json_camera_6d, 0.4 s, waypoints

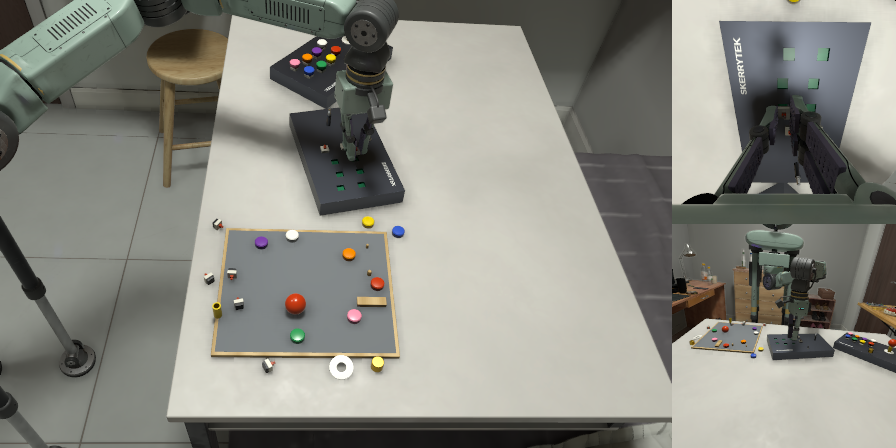R 37 -144 1070, -7 65 75, -96 16 -23, 13. Camera 789, 7 -65 -76
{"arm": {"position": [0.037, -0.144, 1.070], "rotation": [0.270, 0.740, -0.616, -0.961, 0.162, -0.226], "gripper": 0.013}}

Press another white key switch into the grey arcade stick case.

{"arm": {"position": [0.037, -0.143, 1.075], "rotation": [0.267, 0.743, -0.613, -0.961, 0.161, -0.223], "gripper": 0.007}}
